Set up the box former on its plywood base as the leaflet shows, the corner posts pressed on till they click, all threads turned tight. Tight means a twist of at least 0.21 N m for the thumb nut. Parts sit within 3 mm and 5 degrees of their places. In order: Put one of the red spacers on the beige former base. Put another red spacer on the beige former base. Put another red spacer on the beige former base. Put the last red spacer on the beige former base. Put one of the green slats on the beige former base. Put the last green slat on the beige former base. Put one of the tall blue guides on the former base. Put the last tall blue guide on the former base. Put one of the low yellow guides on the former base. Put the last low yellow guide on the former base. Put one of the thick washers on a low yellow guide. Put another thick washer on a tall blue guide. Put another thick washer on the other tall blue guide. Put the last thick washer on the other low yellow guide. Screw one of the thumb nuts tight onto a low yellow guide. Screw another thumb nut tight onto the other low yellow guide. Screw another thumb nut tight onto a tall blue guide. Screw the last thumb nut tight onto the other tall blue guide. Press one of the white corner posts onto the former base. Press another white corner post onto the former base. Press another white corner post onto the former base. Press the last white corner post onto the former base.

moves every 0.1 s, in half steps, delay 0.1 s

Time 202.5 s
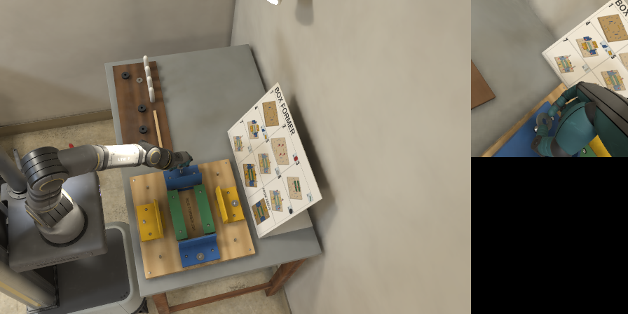C561 R483832419500600500589500545009t516523591i515553592m506537554e410740367

hold
hold
hold
R501504498
R503508499
R503512499
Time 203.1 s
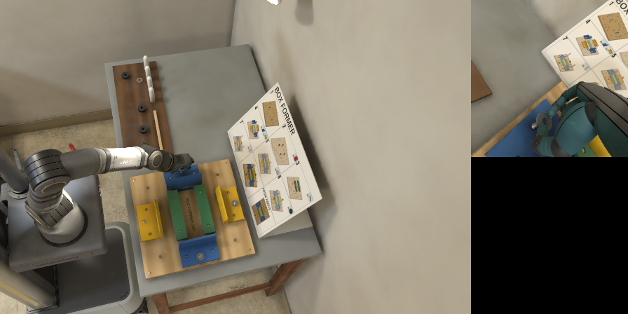C561 R483833418500600500589500545009t516523591i515553592m506537554e410740366

R503512499
R501514498
R501514498
R500516500
R500518500
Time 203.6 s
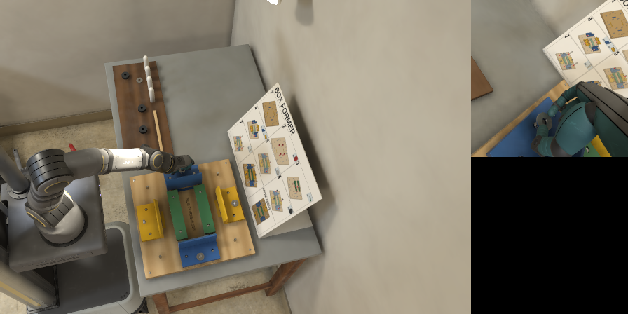C561 R483836418500600500589500545009t516523591i515553592m506537554e412740367

R500518500
R501518498
R501512498
R501508498
hold
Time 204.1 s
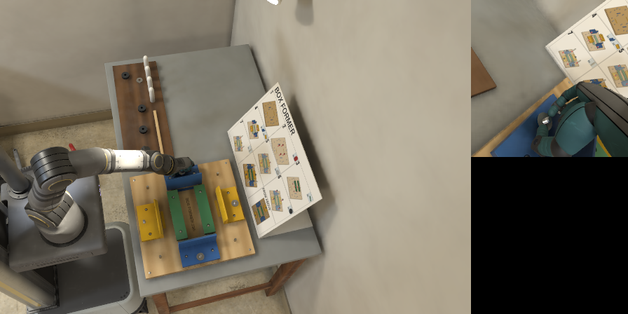C561 R483839418500600500589500545009t516523591i515553592m506537554e413741369

hold
hold
Rt499503498i501495498
hold
hold
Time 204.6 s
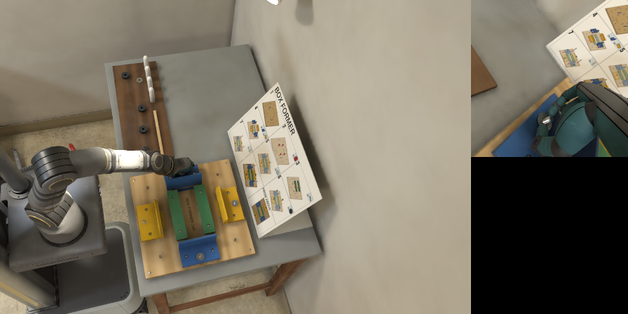C561 R483839418500600500589500545009t516523591i515553592m506537554e413741369

hold
hold
hold
Rt499501499i500497499
R501498498t501500500i500499500
Rt500499500i500501500
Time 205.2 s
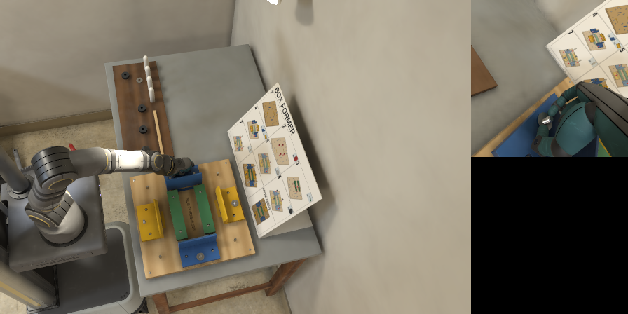C561 R483839418500600500589500545009t515523591i515553592m506537554e413741369

Rt500498500i500502500
R501496498t499497500i500503500
R500490500t499493501i499508500m500500503
R500474500t499496500m500500505
R502460501500502500500i499505499m500500505
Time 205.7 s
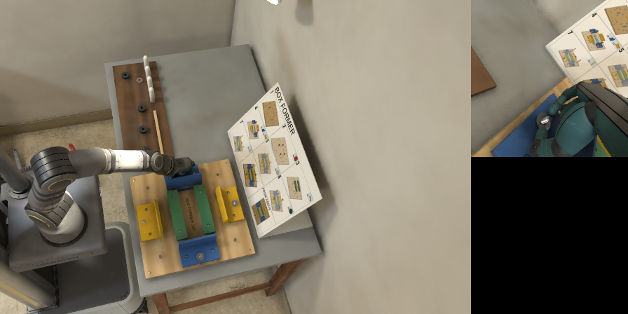C561 R483838418500600500589500545019t515517591i514560592m506537557e413740368

R499458509502508501500t499500499m500500505
R496468521502516501500
R493482532503524502500
R492494540503530502500
R491504542504534501500
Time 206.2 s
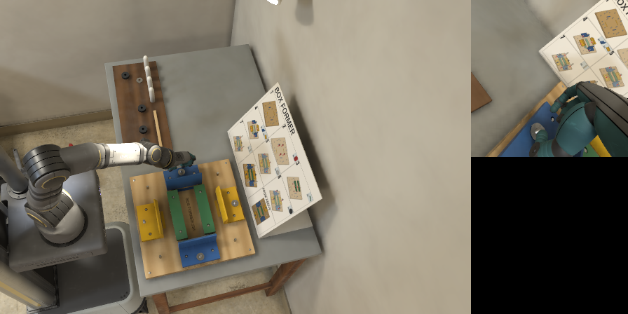C561 R482832422499600501593500536019t514517590i514562591m506537562e409739370

R492510540504534501500
R494510530
R498506518503516499500
hold
hold
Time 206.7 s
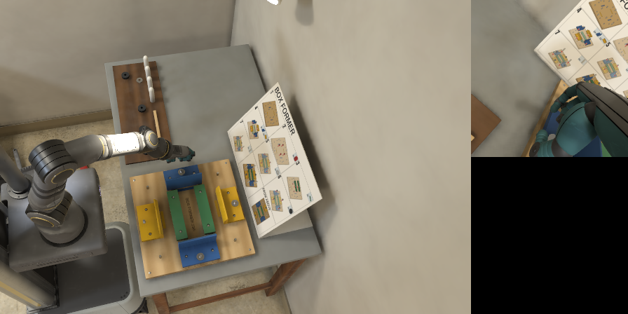C561 R481834427499600503598500521019t514517590i514562591m506537562e412740373

R501500498
hold
hold
B497506500
B492518500
B486532500
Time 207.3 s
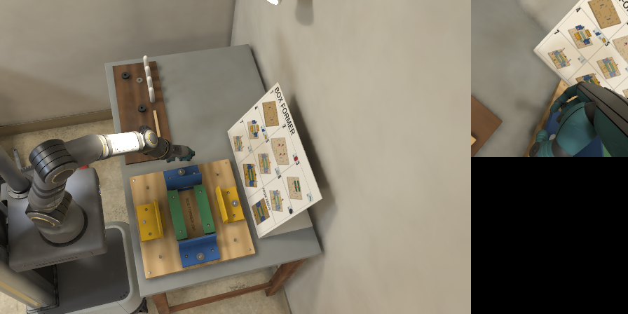C561 R480834429499600504598500520019t514517590i514562591m506537562e410740375

B481543501
B477552501
B475558500
B474561500
B474559501
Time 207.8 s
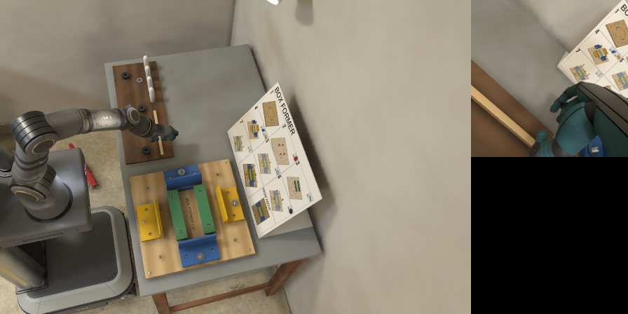C561 R462834452500600503598500520019t514517590i514562591m506537562e393740398

B475555501
B479547500
B484537500
B490524500
B495511500
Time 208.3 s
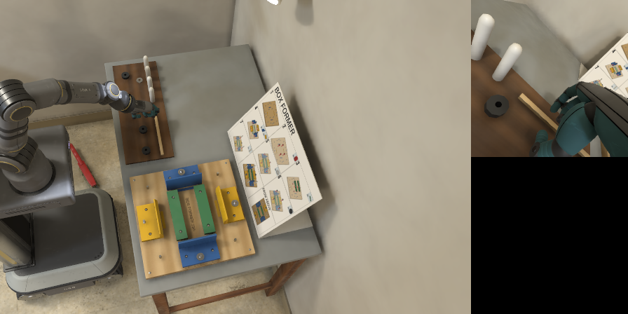C561 R447834471500600503598500521019t514517590i514562591m506537562e378740416

hold
hold
hold
hold
hold
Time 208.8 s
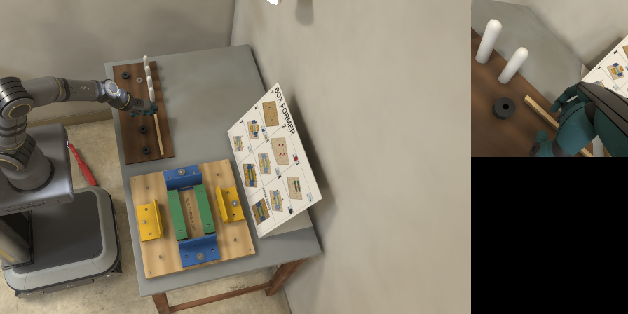C561 R446834471500600503598500521019t514517590i514562591m506537562e377740417

hold
R499476504500504500500
R498456513502512501500
R494442534504528501500
R487446556507546500500
R481456579509564501500
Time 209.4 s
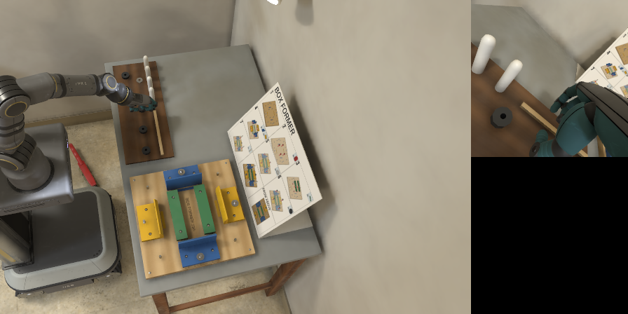C561 R446828474500600504599500513019t514517590i514562591m506537562e375740417

R477466595510578499500
R476476604511586498500
R475484609512588496500
R474492610511590495500
R474500610510590492500
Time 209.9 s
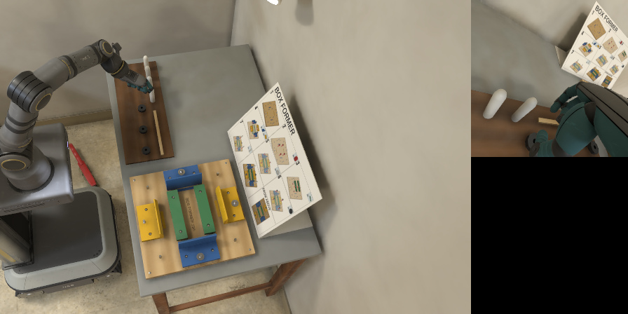C561 R442822495505599512591501458019t514517590i514562591m506537562e388747429

R475506606508588491500
R475514599507582493500
R477524588506574492500
R479536575504564493500
R485558555504546493500
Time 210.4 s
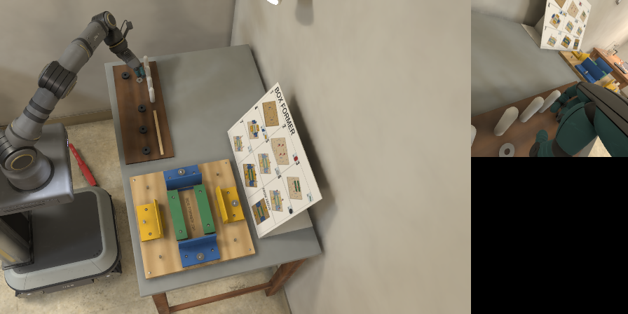C561 R438825513515598511556500417019t514517590i514562591m506537562e394766454

R489578534503530495500e501578556
R496584517e508556532
R498576506e511540517
R500550500
hold
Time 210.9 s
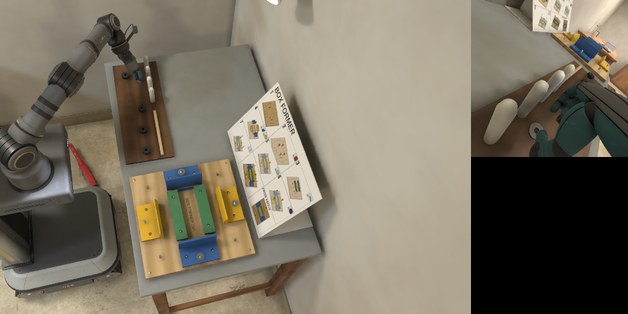C561 R436839518519598509545500411019t514517590i514562591m506537562e395777461

R501510498
hold
hold
hold
R499510497
R499520497
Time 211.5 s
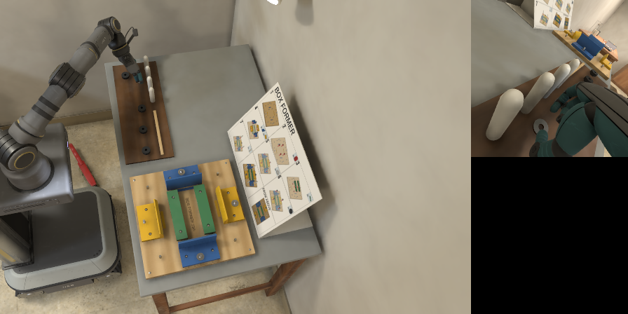C561 R436840518519598510545500411019t514517590i514562591m506537562e395777461

R499528497
R499528497
hold
hold
R501504498
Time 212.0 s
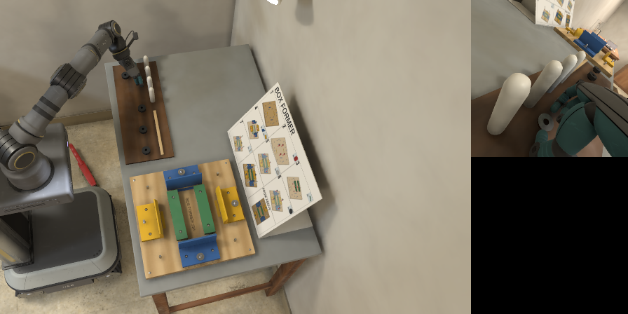C561 R436845518519598510545500411019t514517590i514562591m506537562e395779462

hold
R501500498
hold
Rt500503500i500497500
Rt501505500i501495500
hold
Ri500495500
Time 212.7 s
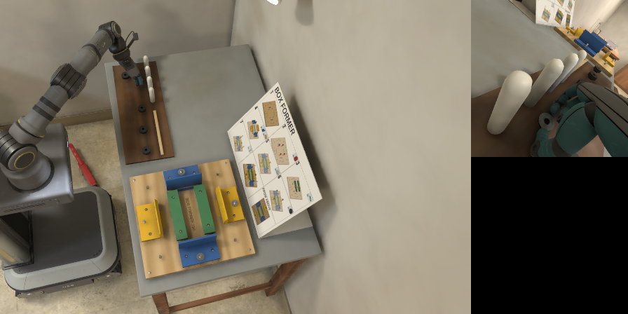C561 R436845518519598510545500411014t514521590i514558591m506537562e395779462

Rt500502500i500495500
hold
Rt500502500i501495500
Rt500499500i500499500
Rt500502499i501497499m500500499
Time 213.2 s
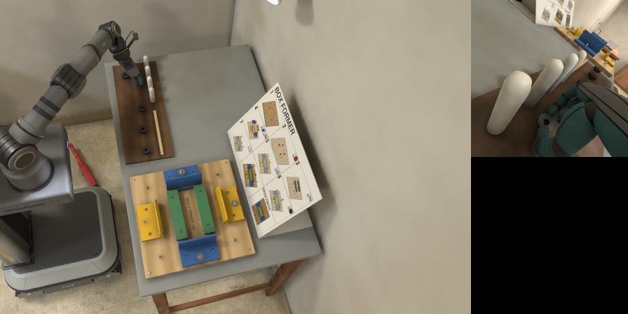C561 R436845518519598510545500411010t515522591i515553592m506537562e395779462

Rm500500497
Rt500504498i500496498
Rt500504499i500495498m500500497
Rm500500497
Ri501495498
Rm500500497
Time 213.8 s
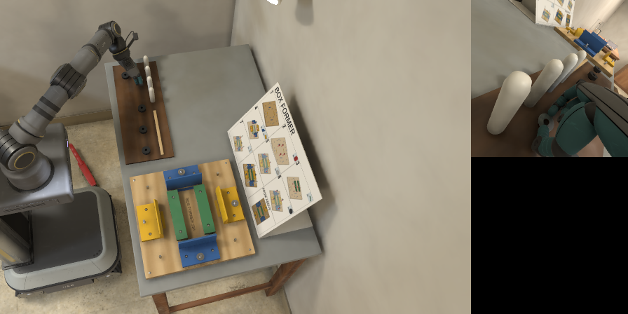C561 R436845518519598510545500411010t515523591i515554592m506537557e395779462

hold
hold
R501474498
R501448496
R504420479
R510408456
